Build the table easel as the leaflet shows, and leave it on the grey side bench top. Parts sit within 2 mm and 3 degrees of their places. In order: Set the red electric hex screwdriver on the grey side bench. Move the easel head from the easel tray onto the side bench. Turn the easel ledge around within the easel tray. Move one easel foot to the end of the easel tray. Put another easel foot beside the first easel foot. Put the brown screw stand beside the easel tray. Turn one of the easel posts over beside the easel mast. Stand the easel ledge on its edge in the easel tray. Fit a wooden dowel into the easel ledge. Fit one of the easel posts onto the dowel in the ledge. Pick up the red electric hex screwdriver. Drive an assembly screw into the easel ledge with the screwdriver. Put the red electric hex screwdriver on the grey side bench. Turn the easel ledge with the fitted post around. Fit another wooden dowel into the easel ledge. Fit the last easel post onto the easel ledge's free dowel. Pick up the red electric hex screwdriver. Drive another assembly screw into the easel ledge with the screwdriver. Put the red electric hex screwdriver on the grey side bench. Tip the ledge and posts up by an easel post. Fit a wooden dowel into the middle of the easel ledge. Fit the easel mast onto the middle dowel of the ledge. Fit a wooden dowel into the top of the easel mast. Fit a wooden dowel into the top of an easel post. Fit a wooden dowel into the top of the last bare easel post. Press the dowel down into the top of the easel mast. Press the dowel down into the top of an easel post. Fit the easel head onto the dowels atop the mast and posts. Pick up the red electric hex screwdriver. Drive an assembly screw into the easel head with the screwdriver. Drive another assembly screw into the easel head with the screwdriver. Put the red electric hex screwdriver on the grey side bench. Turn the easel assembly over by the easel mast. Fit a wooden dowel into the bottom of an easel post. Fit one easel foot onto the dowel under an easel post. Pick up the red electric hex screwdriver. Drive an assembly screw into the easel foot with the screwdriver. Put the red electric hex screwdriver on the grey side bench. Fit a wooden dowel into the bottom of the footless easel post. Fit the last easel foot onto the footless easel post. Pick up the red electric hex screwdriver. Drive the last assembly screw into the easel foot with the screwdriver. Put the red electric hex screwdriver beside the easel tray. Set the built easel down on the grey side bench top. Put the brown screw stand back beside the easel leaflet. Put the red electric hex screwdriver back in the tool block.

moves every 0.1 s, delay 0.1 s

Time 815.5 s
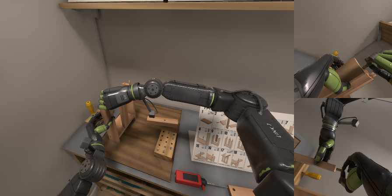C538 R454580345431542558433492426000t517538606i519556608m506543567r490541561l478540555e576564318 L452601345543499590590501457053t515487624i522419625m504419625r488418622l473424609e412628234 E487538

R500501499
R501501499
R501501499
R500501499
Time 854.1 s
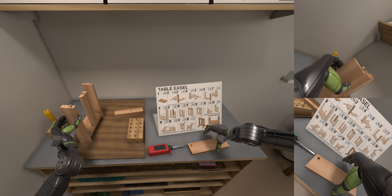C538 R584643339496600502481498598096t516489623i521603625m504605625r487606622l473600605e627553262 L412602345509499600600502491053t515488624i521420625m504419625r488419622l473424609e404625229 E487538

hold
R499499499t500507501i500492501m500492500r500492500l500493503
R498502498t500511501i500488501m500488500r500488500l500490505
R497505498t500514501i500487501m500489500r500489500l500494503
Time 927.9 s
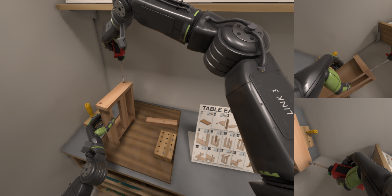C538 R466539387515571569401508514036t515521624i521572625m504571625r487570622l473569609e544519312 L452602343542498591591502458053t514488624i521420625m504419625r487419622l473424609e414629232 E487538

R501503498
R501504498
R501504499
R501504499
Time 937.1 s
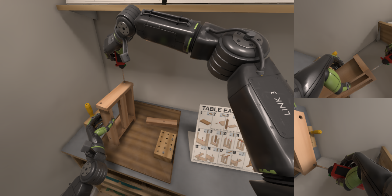C538 R466548387513570570401507511035t514518625i526568625m505570624r487570622l473569609e548523315 L452602344542498591591502458053t515488624i521420625m504419625r487419622l473424609e413629232 E487538

hold
hold
hold
hold
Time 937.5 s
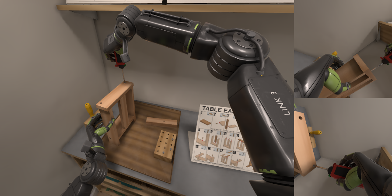C538 R466548387512570570401506511035t515518625i528567624m506570624r488570622l474568609e548523315 L452602344542498591591502458053t515488624i521420625m504419625r487419622l473424609e414629232 E487538

hold
hold
hold
hold
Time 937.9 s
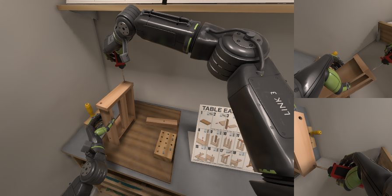C538 R466548387512570570401507510035t514518625i528567624m506570624r488570622l474568609e548523315 L452602344542498591591502458053t515488624i521420625m504419625r487419622l473424609e414629232 E487538

hold
Rt517562462i492470487l502496499
hold
R502508501
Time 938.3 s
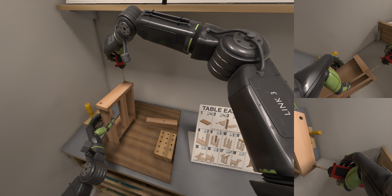C538 R466548387511570570401506509036t512518624i525567624m505571625r487570622l474569609e549523315 L452602344542498591591502458053t515487624i521419625m504419625r487419622l473424609e413629232 E487538

R502508501i495471488m499486496l502497499
hold
R503509501
Ri492471487
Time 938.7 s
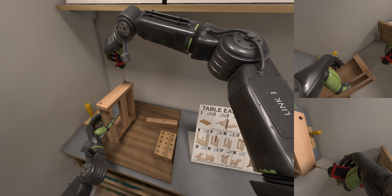C538 R466548387511570570401506510036t514517625i529566624m505571625r488570622l475569608e549523315 L452602344542498591591502458053t515487624i521420625m504419626r487419622l473424609e413629232 E487538

hold
R502509502t510561465i494472489m500484494r501491498l498498501
R502508502i501470488
hold
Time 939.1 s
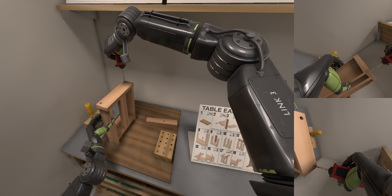C538 R466549387512570570401507511036t508518624i517568624m504571624r486571622l471570609e548523315 L452602344542498591591502458053t515488624i521420625m504419626r487419622l473424609e413629232 E487538

Ri503469487l502496499
hold
hold
R503503501
R503501501
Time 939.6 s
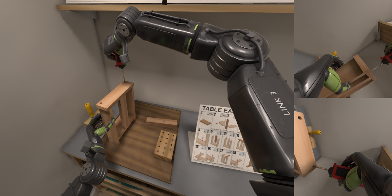C538 R466549387512570570401506512036t509518624i520568624m504571624r487571622l472570609e548523315 L452602344542498591591502458053t515488624i521420625m504419626r487419622l473424609e413629232 E487538

R503500500
hold
R503501500500501499500
R503501500500499499500
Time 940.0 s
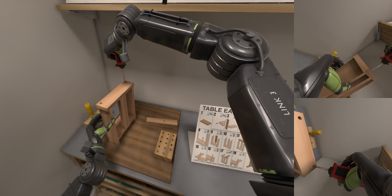C538 R466548387513571570401507511036t510518624i520568624m505571624r487571622l472570609e548523315 L452602343542498591591502458053t515488624i521420625m504419626r487419622l473424609e413629232 E487538

R503501500500498499500
R503501500500498499500t514560466m500484495r500490497l500496500
hold
hold
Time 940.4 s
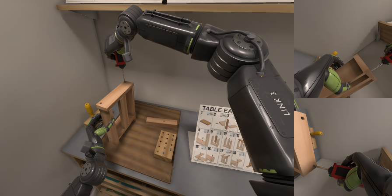C538 R466548387510571570400507506036t511519624i520569624m504571624r486571622l471569609e549524315 L452602343542498591591502458053t515488624i521420625m504419626r487419622l473424609e413629232 E487538

hold
R502499499500498500500t512556471i501472489m500485495r501492498l501499500
R503496499500494500500t511553475i501474490m500487496
R504493500500495500500t509550478i498477492r501493498l500498500
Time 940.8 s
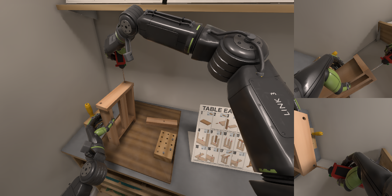C538 R466548387507571570400507503036t514519624i525569625m504571625r486570622l472569609e550525316 L452602343542498591591502458053t515488624i521420625m504419625r487419622l473424609e413629232 E487538

R502491499501497500500t505547479i496480493m499487496
R501486498501498500500t504546481i497478493m499488496l500499500
R500482497t503544482l501501500
R500488496t502543483
